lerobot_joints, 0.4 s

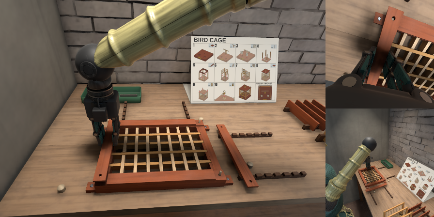R joints 133 -1 56 98 -45 -59 80, 618 214 62, 0 0 -100, -13 -99 0, 29. Torso joints 408. Camera 190 154 450, 80 -20 -57, -21 -98 4
{"j1.pos": 133.0, "j2.pos": -0.7, "j3.pos": 56.2, "j4.pos": 98.4, "j5.pos": -44.5, "j6.pos": -59.5, "j7.pos": 80.0, "grip.pos": 26, "t1.pos": 408.4}

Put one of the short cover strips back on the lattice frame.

{"j1.pos": 132.5, "j2.pos": -1.3, "j3.pos": 55.6, "j4.pos": 98.6, "j5.pos": -44.8, "j6.pos": -58.4, "j7.pos": 80.3, "grip.pos": 0, "t1.pos": 408.4}
